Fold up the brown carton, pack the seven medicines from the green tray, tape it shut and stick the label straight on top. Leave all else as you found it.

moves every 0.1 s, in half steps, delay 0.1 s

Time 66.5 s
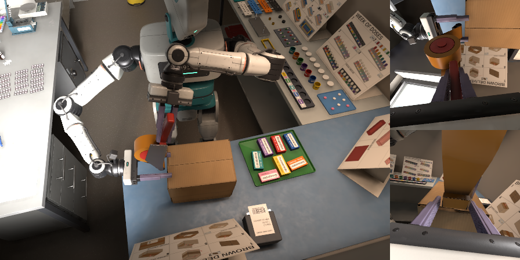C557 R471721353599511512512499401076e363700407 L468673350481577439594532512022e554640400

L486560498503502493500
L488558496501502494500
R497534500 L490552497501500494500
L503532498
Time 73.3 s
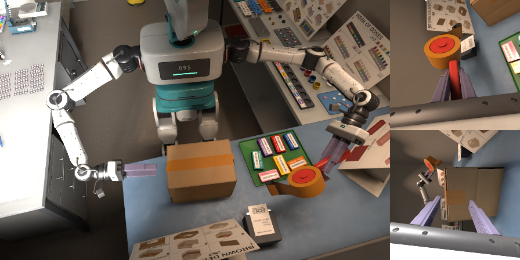C557 R455730351598516511482596520076e360691408 L607706337455562435479563575022e617679453

R496522501566512510500 L532614482521460544500
R500522500565510508500 L514624492523460543500
R506520501565510508500 L503628498523462543500
R511518502566512510500 L499626498523462543500
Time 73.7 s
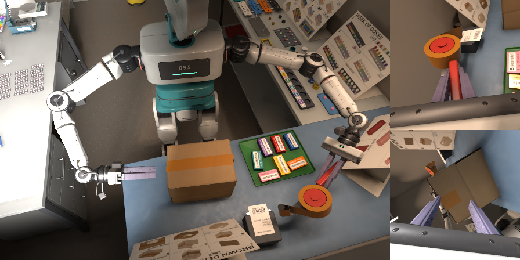C557 R454734351598516512480573566076e361691406 L614732333456559432439536571022e616684449

R517514503566512510500 L498626501523462543500
R520514503567512509500e510492486 L498624501519464541500
R518512502562510508500e511490485 L498610501512476528500
R517510503556510507500 L498586501506490513500
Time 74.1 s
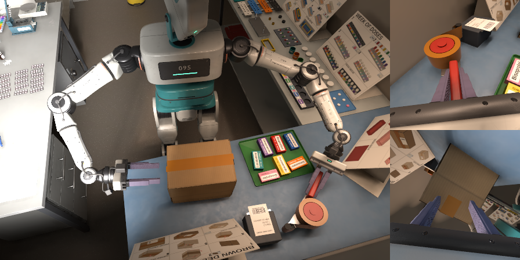C557 R458738351598517511484530594076e363690404 L614760333458557430415503553022e614694446

R520512503545508505500 L498544501
R521514505531504505500 L500512500
R514510502515502504500
hold
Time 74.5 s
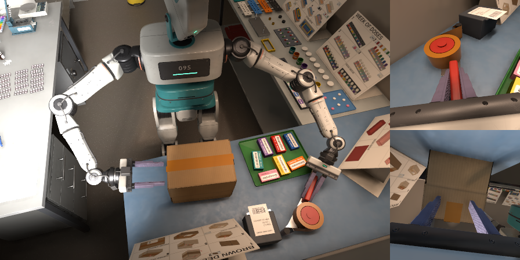C557 R462740352598518512488501599076e365690401 L614769333457558430414499552022e611700442

R501500502
hold
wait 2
L497498500
hold
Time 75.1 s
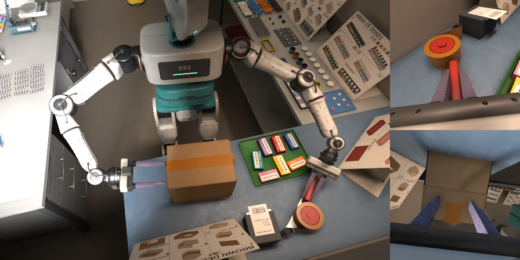C557 R462740352598518512488500599076e365690401 L614769333458558430414499552022e611700442

hold
hold
R500500500500500500484 L497498500500500500538
hold
hold
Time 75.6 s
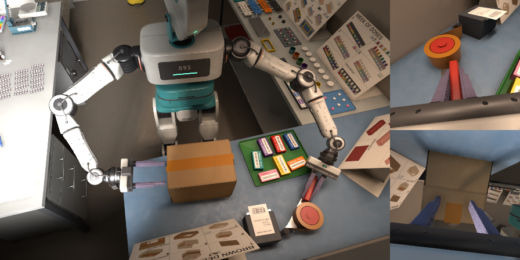C557 R462740352598518512488500599076e365690401 L613769333458558430414499551022e611700442

hold
hold
L501502502
L501484502
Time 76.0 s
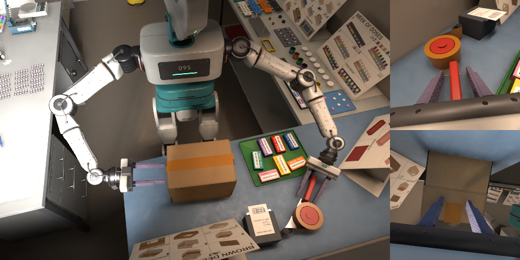C557 R462740352598518512488500599060e365690401 L613768333458558430414499552060e611700442

L500452500
L492430503505498504500
L477428509518492512500
L461444518532486521500
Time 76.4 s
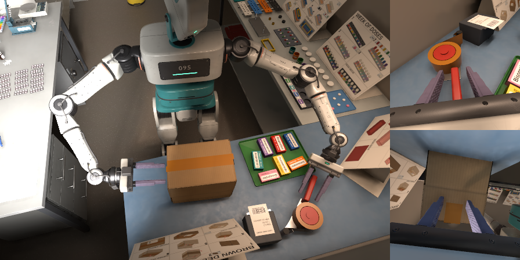C557 R462740352598518512488500599060e365690401 L613760333458558431414498551060e614695445

L450464523545480529500
L442480526551478535500e501468487
L438486527553476536500
L436490528554476535500
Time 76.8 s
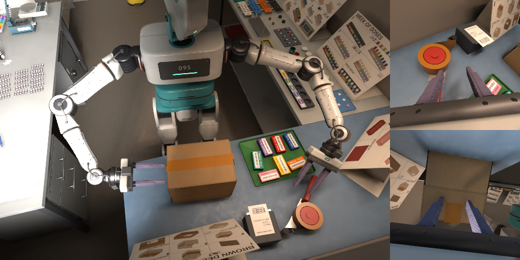C557 R462740352598518512488500599060e365690401 L602751338454569444412467533060e615686446

L435492529555476537500
L434490527554476538500
L434490527553476536500
L435488526554478535500
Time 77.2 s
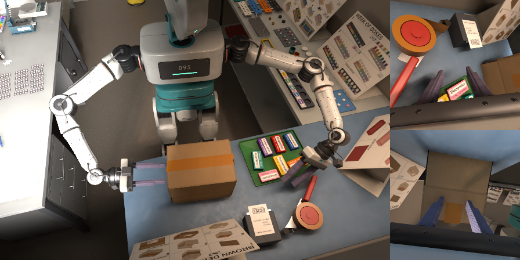C557 R462740352598518512488500599060e365690401 L588749344443574464422438498060e614684441

L435486526554478535500
L434486525554476535500
L432486526553476536500
L434486525553476536500e492504486
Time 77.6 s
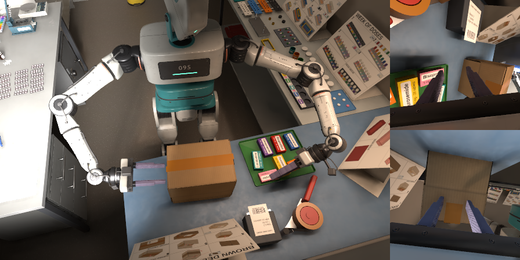C557 R462740352598518512488500599060e365690401 L574746350429568482443429457060e612684435

L436484523554476535500
L435480522554478535500
L436482523553478536500
L436484521553476536500
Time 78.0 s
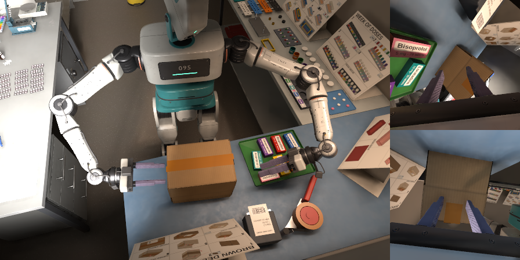C557 R462740352598518512488500599060e365690401 L560742356415552493472443423060e610686432

L435486519554476535500
L438488517551478535500
L443490513548478533500
L449498507541482527500
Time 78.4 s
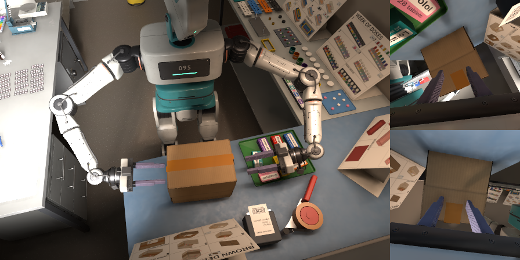C557 R462740352598518512488500599060e365690401 L546739360405530493499475403060e610690434

L453510499531486520500
L465514495518492512500
L486508498
R500500500
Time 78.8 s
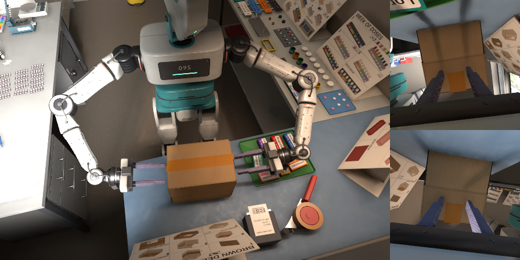C557 R462740352598518512488500599060e365690401 L536740361402518489511500401060e610694435

L500500500
hold
R507500500 L493500500
R521500502 L480500499
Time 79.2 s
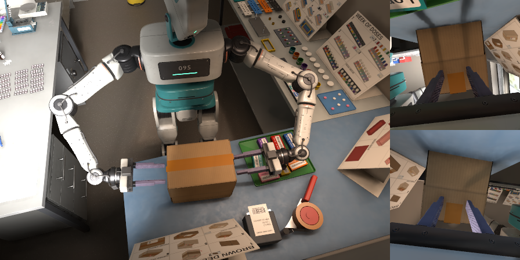C557 R462740352598518512488500599060e365690401 L535740360402517489512500401060e610694434

R524500503 L477500499500498500500
R514500502 L484500499
R508494504497498500500 L492494499496500501500
R509482506489496498500 L490482497487500499500
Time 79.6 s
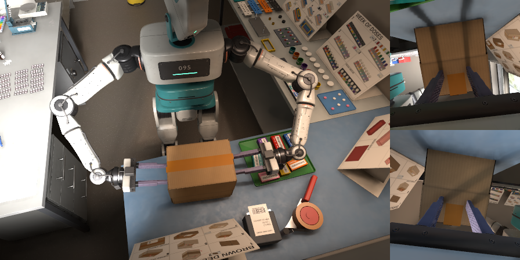C557 R465740352598518510489501599060e366690400 L532740361402517488512500401060e610694435

R507468507478496496500 L492468496478498496500e510480515
R509460509467496494500 L493460497468498496500
R509462509458496493500 L493462497456498497500
R509470506451496490500 L493470497449500497500
